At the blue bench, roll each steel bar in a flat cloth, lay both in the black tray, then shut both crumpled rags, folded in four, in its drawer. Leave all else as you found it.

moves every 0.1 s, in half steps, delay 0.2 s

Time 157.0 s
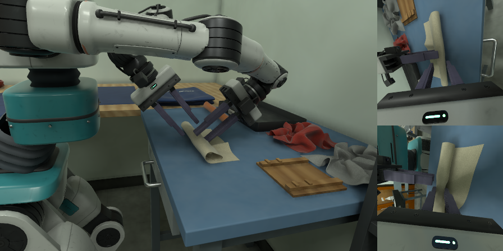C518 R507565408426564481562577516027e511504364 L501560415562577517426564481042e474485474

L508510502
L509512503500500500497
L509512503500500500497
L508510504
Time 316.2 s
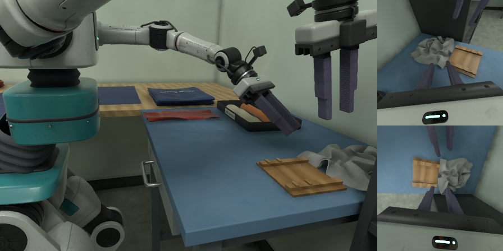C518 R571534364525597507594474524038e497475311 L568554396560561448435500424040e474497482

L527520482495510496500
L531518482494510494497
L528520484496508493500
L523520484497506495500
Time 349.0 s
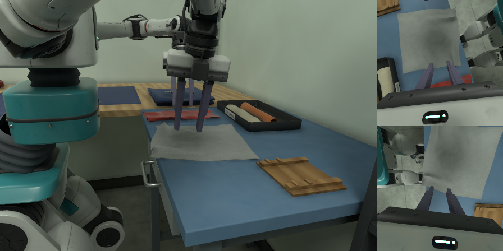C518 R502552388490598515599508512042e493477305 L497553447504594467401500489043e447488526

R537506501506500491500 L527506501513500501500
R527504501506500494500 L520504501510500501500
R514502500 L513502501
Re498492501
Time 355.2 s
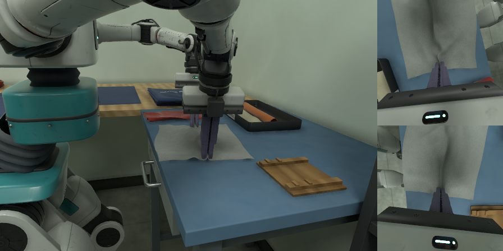C518 R511569388498598521599500510004e494484304 L505569446502598479400500490004e457493517

hold
hold
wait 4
R500486500 L498486501
R500464500498500501500 L499466503
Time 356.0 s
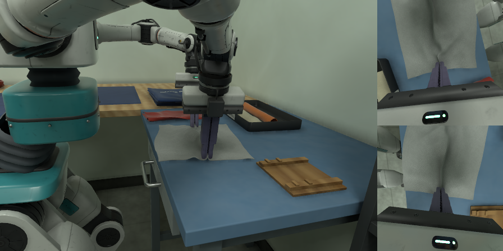C518 R511569388498598521599500510002e494484304 L505569446502598479400500491002e457493517

R500446500e493474500 L501448502
R500440500497500499500 L500440500502500499500
R500438500 L500438500e496462498
R498440501497500499500 L500440500503500501500
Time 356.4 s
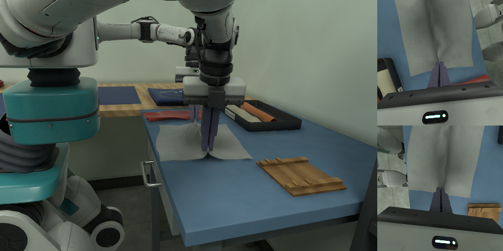C518 R511559388498598520600500510002e493480303 L505560446502598480400500490002e456489517

R497442499497502499500 L503444501503502501500
R494446499498504497500 L506446501503506498500
R492446498498510497500 L512444499503510498500
R487444499495514496500 L515444497504514495500
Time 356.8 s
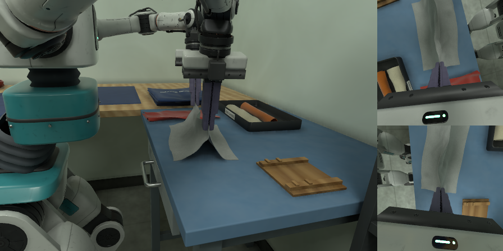C518 R511548388499598518600499509002e491476303 L506548446502598481400501492002e456482516

R484448498495516496500 L519448497504516495500
R483456500497518495500 L521454498504518495500
R483468497497520495500e488472503 L522468497504520495500
R483478497497520495500 L524480496503520493500
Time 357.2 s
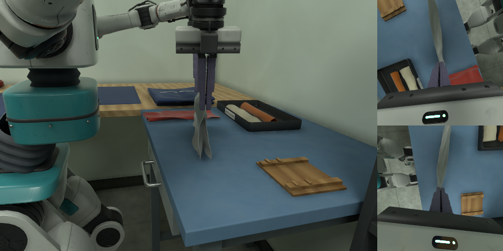C518 R508536387504599516600496498002e489470303 L509537446503599483400504502002e457477512

R483490500497522495500 L524490496503520493500
R481498501495522496500 L523496494501522494500
R479500502495522496500 L525502490501524494500
R478500503496524493500 L527502487500524493500
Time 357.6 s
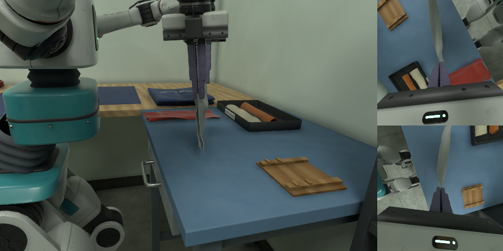C518 R504532387510599512598492482002e488465305 L514532445505599485402508518002e460476509

R478502503496526493500 L529500485499524491500
R477502506497528495500 L530500484497526492500
R476502507497528495500 L530502484497528492500
R476502507496528493500 L531502482497528492500
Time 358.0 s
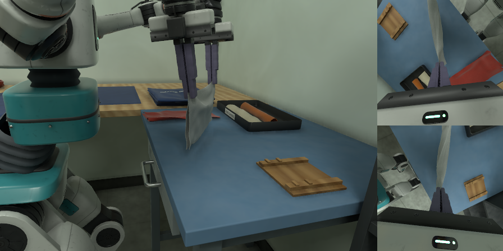C518 R499532388517598506593486465002e489460310 L520533442507598483407513536002e463478505

R478500507496528493500 L528500481499528491500
R480500509497528495500e497462543 L527500479498528489500
R482500510497528495500 L524502479496526491500
R484502508497528495500 L522502478497526492500
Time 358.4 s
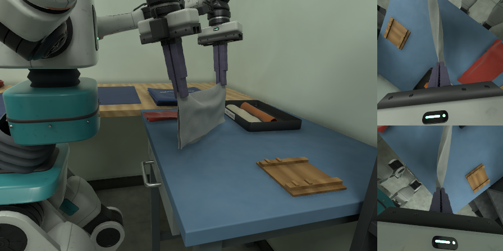C518 R494533389522598498582481447002e489453318 L526533438509598480418518554002e465480501

R485502510496526498500 L520502479498526494500
R487502513496526498500 L519502478498526494500
R488502515495528496500 L518502476497526492500
R488502515495528496500 L517502474496526493500
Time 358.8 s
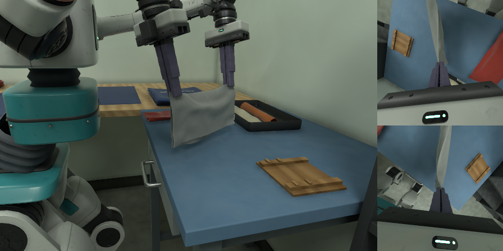C518 R491533392524597491569477432002e489447328 L531533433509597476431524569002e468482496

R487502516494528499500 L515502473494526494500
R489502519494528499500 L516502470494526494500
R489504519493526500500 L517502472494526494500
R488504518493526500500 L515502473495526496500
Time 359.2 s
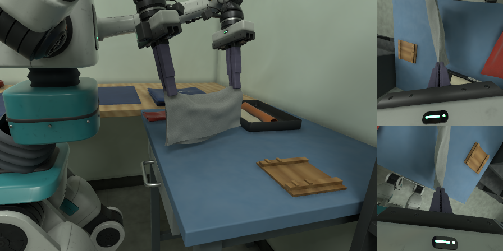C518 R488533395523596481553472420002e489442341 L535534428508595471447529580002e470484491

R490502517494524499500 L514502474495524496500
R490502517493522497500 L513502477495522496500
R491502516493520497500e490490546 L512502478494518494500
R493502514494518499500 L511502481495516496500
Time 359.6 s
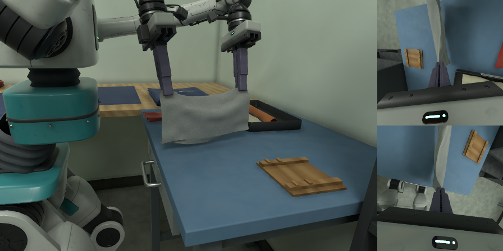C518 R486534399519594473537467413002e488441352 L538534422505594466464534587002e473486484

R493500512496514498500 L509502484497514495500
R496502508496510498500 L507502488498510497500
R498500504499506498500 L503500493499506498500
hold
